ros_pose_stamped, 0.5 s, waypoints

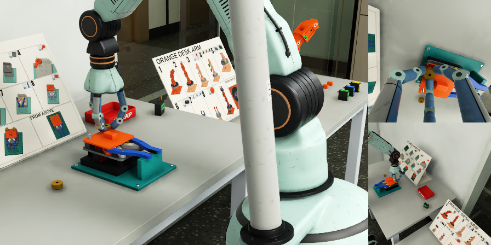R 446 -14 938, -1 -1 -100, -98 22 0, 19, tips 0 -17 146, 15 8 146, -16 9 146. Base. Camera -450 970 1443, 52 -78 -35, -83 -56 1
pose: {position: {x: 0.4456, y: -0.0143, z: 0.9379}, orientation: {x: 0.626, y: -0.780, z: 0.003, w: 0.006}}
gripper: {position: 0.0186}
thumb: {thumb_x: 0.0000, thumb_y: -0.0169, thumb_z: 0.1462}
index: {index_x: 0.0148, index_y: 0.0078, index_z: 0.1464}
middle: {middle_x: -0.0159, middle_y: 0.0089, middle_z: 0.1456}
base: {forward: 0.0000, left: 0.0000, turn_left: 0.000}

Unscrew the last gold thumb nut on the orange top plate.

pose: {position: {x: 0.4462, y: -0.0132, z: 0.9420}, orientation: {x: 0.384, y: -0.923, z: 0.006, w: 0.003}}
gripper: {position: 0.0286}
thumb: {thumb_x: 0.0000, thumb_y: -0.0221, thumb_z: 0.1468}
index: {index_x: 0.0193, index_y: 0.0105, index_z: 0.1467}
middle: {middle_x: -0.0198, middle_y: 0.0109, middle_z: 0.1459}
base: {forward: -0.0001, left: 0.0000, turn_left: 0.000}
